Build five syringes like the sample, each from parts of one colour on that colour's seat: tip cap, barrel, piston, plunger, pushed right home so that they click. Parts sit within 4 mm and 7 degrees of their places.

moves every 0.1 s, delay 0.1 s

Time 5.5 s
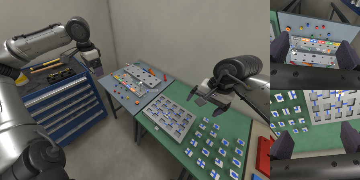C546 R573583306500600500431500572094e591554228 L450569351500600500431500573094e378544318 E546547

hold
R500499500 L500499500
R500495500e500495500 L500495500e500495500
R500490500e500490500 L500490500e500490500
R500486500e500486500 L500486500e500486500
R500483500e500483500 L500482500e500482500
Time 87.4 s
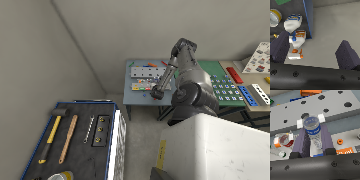C559 R549665373511534593599500488024e574585370 L420565134500600500467500405094e482540085 E429560

R500507500
R500509499501500499500e492507501
R500509499
R500510499
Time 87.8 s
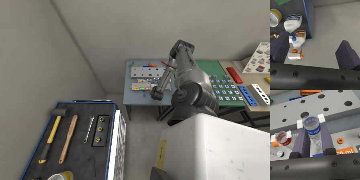C559 R549668373512532594599500488024e572587370 L420565134500600500467500405094e482540085 E429560

R500511499
R500510498
hold
hold
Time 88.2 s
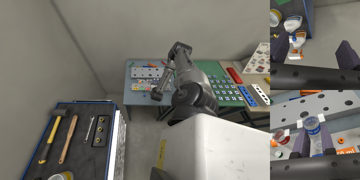C559 R549669373512530595599500487024e570590370 L420565134500600500467500405094e482540085 E429560

R500504499
R500502499497500500510
R500501499498500500509
hold
hold
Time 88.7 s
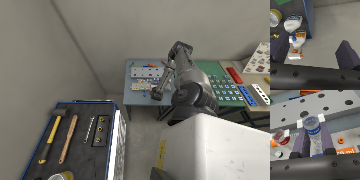C559 R549669373512531594599500487026e570589370 L420565134500600500467500405094e482540085 E429560

R500500499
R499498493
R498497485
R497494482499500500500
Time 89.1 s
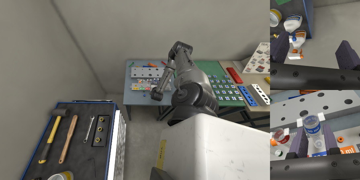C559 R549669372512532594599500487033e570589370 L420565134500600500467500405094e482540085 E429560

R498490485499501500467
R501480495495506500500
R502472504490511499500
R503472510486517499500
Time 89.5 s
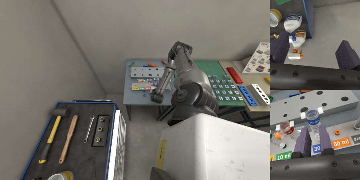C559 R548664366515536592599499484015e571588370 L420565134500600500467500405094e482540085 E429560

R504477511482522500500
R504482511479525502500
R504484511478527503500
R503484511478528505500
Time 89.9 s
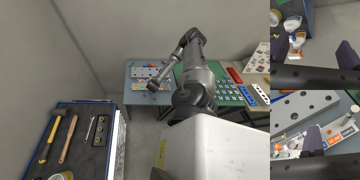C559 R550654371540557571589492456000e580570369 L420565134500600500467500405094e482540085 E429560

R502484510479528508500
R501484509480529510500
R500484509481530512500
R498483509482530513500e519491489
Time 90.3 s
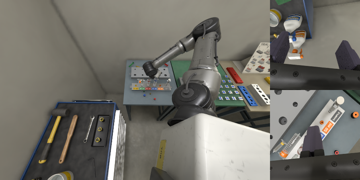C559 R550647375554579529566482427000e589560365 L420565134500600500467500405094e482540085 E429560

R498483509484530514500e518493489
R497484509486529515500e518495489
R497486509488526514500
R497492507491521512500
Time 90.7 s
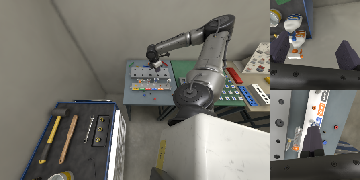C559 R549639379539591487534473410000e597556360 L420565134500600500467500405094e482540085 E429560

R497499506494516509500
R498508505496514508500
R498518505496514508500
R498531505496513508500
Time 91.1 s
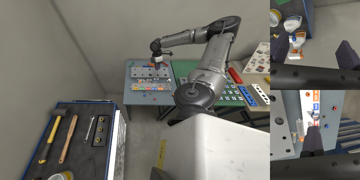C559 R548639382518593469513467407000e600556358 L420565134500600500467500405094e482540085 E429560

R498542504497511507500
R499549503499508505500
R499552502500506503500
R499553502500503502500
